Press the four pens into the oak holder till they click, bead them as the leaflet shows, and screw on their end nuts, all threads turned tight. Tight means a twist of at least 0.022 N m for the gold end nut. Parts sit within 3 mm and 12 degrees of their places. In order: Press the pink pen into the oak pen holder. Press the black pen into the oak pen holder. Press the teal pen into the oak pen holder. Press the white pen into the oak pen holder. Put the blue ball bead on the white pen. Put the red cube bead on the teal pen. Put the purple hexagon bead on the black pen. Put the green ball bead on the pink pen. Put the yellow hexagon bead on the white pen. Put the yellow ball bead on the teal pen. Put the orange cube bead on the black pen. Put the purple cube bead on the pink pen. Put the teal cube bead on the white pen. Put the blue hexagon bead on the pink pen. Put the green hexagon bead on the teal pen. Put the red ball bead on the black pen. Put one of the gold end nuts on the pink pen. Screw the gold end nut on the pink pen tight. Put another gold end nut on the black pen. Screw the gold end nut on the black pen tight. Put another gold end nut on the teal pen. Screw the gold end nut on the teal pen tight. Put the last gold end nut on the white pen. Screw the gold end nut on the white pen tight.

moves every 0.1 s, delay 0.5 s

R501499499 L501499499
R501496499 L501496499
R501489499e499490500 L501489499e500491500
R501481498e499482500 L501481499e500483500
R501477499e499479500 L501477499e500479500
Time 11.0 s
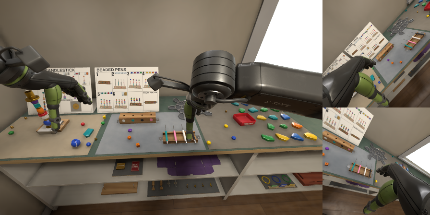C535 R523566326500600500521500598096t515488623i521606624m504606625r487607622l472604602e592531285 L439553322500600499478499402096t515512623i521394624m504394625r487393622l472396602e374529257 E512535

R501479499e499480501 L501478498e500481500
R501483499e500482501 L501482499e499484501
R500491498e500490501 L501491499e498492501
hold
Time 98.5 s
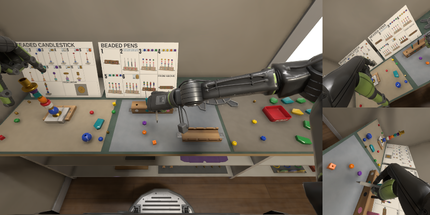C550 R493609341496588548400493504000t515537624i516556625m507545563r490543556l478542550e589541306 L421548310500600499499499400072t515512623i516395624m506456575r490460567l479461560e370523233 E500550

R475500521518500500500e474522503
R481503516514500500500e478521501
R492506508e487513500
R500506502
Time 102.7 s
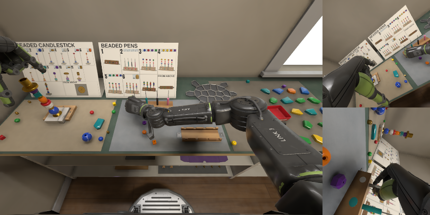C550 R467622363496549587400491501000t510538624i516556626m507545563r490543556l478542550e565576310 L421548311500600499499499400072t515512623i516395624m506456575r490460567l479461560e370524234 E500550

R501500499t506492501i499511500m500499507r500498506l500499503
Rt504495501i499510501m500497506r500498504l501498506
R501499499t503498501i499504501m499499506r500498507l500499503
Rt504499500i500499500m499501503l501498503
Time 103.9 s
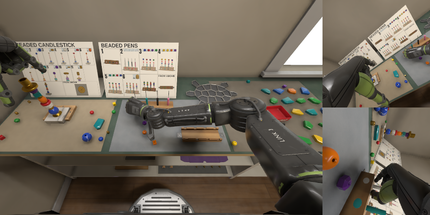C550 R468624362497550587400492501012t512529624i515567625m506544572r490540566l479539558e565576309 L421548311500600499499499400072t515512623i516395624m506456575r490460567l479461560e370524234 E500550

L499545524500519500500e500549524
Rt507498501 L507549525501521501500e504549524
L516547524502522501500e508543526
Rt508498500 L521545521502521502500e511537526
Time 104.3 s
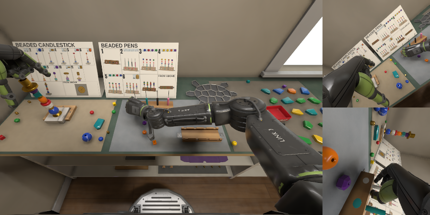C550 R468624362497550587400492500011t513528624i515566626m506544574r490540566l479539559e565576309 L415556316504600498487498401072t515512623i516395624m506456575r490460567l479461560e367536236 E500550

L523539518502520503500e512531524
L522530514503517502500e511522519
L518520509503512501500
Rt508497501 L511511504501507501500
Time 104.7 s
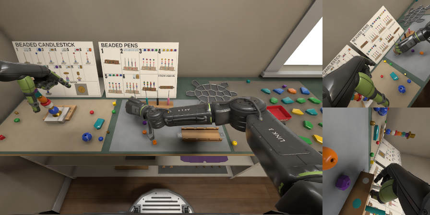C550 R468624362497550587400492500012t514528625i515566626m506544574r490540566l479539559e565576309 L413576326504600497459499409072t515512623i516395624m506456575r490460567l479461560e367557246 E500550

L505503501
hold
hold
hold
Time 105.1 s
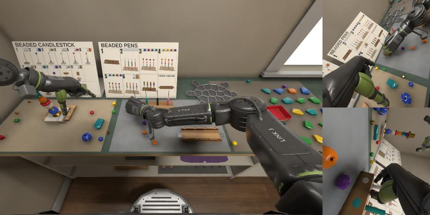C550 R468624362497550587400492500011t514528624i515566626m506544574r490540566l479539559e565576309 L422594334501600499433500425072t515512623i516395624m506456575r490460567l479461560e372571256 E500550

Rt509497501 L501499499
L502499498
L502498498
Rt509497500
hold
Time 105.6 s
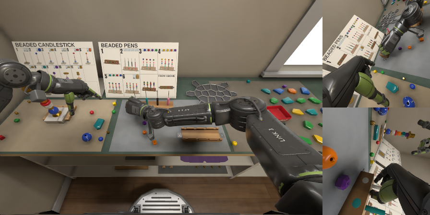C550 R468624362497550587400492500012t514528624i515566626m506544574r490540566l479539559e565576309 L425597336500600499429500430072t515512623i516395624m506456575r490460567l479461560e374574259 E500550

hold
R502494489 L503507493501503500500t500489501i499511501
R505485479 L504517485501506501500
R517479473495501501500 L506528476500510501500t500487501i500513501
R533477473490503502500t496501500e533477500 L507535471500513500500t500488500i500513500
